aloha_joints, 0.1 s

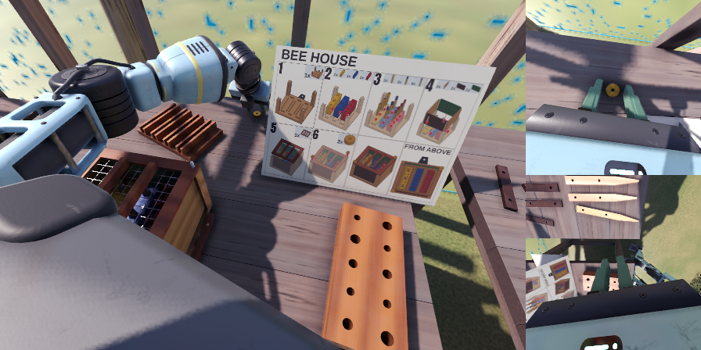R joints 160 64 -108 106 -67 105 101, 440 -366 302, 0 0 -100, -86 -51 0, 14. L joints 107 36 -85 58 68 -62 -143, 731 355 32, 43 8 -90, 18 -98 0, 38. Torso joints 384. Base. Head 29 52. Camera 189 36 480, 55 30 -78, 48 -88 0
[1.867, 0.637, -1.491, 1.020, 1.188, -1.077, -2.499, 0.35, 2.799, 1.122, -1.883, 1.842, -1.176, 1.827, 1.762, 0.13, 0.384, 0.000, 0.000, 0.000, 0.500, 0.899]

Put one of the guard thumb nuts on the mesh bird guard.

[1.842, 0.627, -1.491, 1.002, 1.178, -1.050, -2.500, 0.35, 2.799, 1.122, -1.883, 1.842, -1.176, 1.827, 1.762, 0.13, 0.384, 0.000, 0.000, 0.000, 0.500, 0.899]
